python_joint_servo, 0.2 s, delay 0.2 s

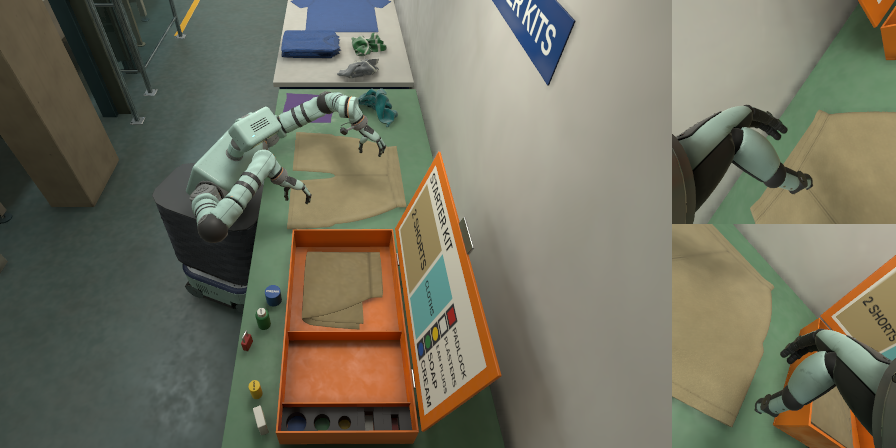R joints 140 78 -68 128 -118 104 -143, 491 -111 144, 0 0 -100, 96 27 0, 62, tips 13 2 105, 18 76 105, 3 77 105. L joints 136 64 -67 82 119 -118 95, 675 179 203, -1 0 -100, -99 -14 1, 62, tips 13 -2 104, 18 -77 105, 3 -76 105. Torso joints 32. Base. Camera 1034 -1090 1238, -25 62 -74, 93 37 0
right.servo_j([2.443, 1.355, -1.179, 2.235, -2.059, 1.810, -2.494])
right.gripper.move(0.062)
right.move_thumb(0.013, 0.002, 0.105)
right.move_index(0.018, 0.076, 0.105)
right.move_middle(0.003, 0.077, 0.105)
left.servo_j([2.368, 1.114, -1.174, 1.433, 2.077, -2.066, 1.651])
left.gripper.move(0.062)
left.move_thumb(0.013, -0.002, 0.104)
left.move_index(0.018, -0.077, 0.105)
left.move_middle(0.003, -0.076, 0.105)
torso.move(0.032)
base.move(0.000, 0.000, 0.000)

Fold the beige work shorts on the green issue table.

right.servo_j([2.357, 1.384, -1.175, 2.297, -2.073, 1.716, -2.481])
right.move_index(0.018, 0.077, 0.106)
left.servo_j([2.265, 0.911, -1.172, 1.167, 1.837, -1.904, 1.528])
left.move_middle(0.004, -0.076, 0.105)
